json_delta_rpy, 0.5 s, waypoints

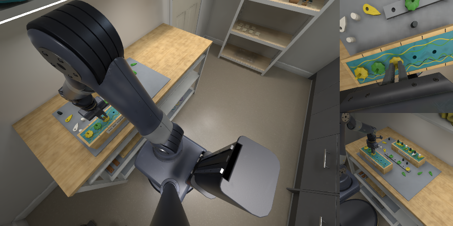R 438 83 106, 0 0 -100, 0 -100 0, 12. Base. Camera -22 101 674, 27 -39 -88, -82 -57 0

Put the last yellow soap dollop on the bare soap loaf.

{"arm": {"position": {"x": -0.4, "y": 0.0, "z": 14.0}, "rotation": {"roll": 0.2, "pitch": 0.0, "yaw": -0.8}, "grip": 0.16}, "base": {"forward": 0.3, "left": -0.3, "turn_left": 0.0}}
